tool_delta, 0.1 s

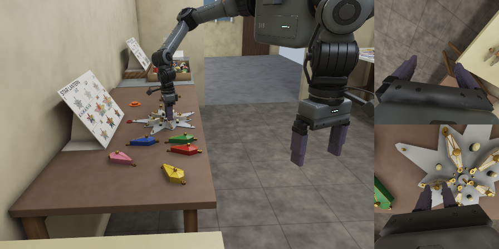R -108 490 1266, 0 100 0, -29 0 96, 29. L 272 301 521, 0 100 0, -93 0 -36, 94. Base. Camera 545, -1 39 92, 100 4 0

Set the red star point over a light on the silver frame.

R500488474500500510500 L500500500 B500500500
